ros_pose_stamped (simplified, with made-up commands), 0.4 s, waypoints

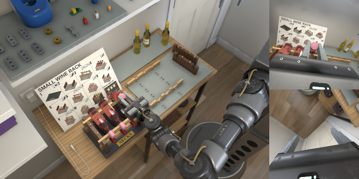R 432 -420 291, 0 0 -100, 68 74 0, 110. L 528 494 277, 97 -18 -14, -18 -98 0, 24. Base. Camera 135 903 1216, 34 -42 -84, -78 -62 0
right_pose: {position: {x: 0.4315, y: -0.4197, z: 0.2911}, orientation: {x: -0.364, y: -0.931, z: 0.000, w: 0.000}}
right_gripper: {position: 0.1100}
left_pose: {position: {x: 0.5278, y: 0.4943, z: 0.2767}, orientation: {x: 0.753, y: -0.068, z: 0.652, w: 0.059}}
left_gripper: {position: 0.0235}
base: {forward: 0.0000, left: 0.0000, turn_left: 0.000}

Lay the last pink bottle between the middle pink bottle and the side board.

right_pose: {position: {x: 0.4310, y: -0.4202, z: 0.2911}, orientation: {x: -0.364, y: -0.931, z: -0.001, w: 0.000}}
left_pose: {position: {x: 0.4895, y: 0.5010, z: 0.2453}, orientation: {x: 0.788, y: -0.070, z: 0.608, w: 0.056}}
left_gripper: {position: 0.0000}
base: {forward: 0.0000, left: 0.0001, turn_left: 0.000}
